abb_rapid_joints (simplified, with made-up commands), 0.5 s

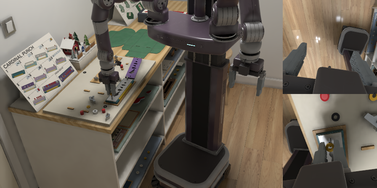R joints 15 57 18 106 -23 -1 -6, 377 -270 82, 0 1 -100, 26 -97 -1, 18. L joints 38 27 3 109 0 41 -38, 364 425 340, 0 0 -100, 0 -100 0, 94. Torso joints 860. Base. Camera 1393 782 1048, -63 -53 -56, -60 80 -7
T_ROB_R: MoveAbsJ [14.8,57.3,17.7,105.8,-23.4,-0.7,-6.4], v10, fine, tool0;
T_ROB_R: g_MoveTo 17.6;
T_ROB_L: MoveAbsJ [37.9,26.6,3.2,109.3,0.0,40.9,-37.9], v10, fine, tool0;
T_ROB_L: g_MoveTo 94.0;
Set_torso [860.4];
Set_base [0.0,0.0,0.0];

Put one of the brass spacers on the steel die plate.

T_ROB_R: MoveAbsJ [14.9,57.2,20.5,103.0,-23.0,-0.7,-7.0], v30, fine, tool0;
T_ROB_R: g_MoveTo 0.0;
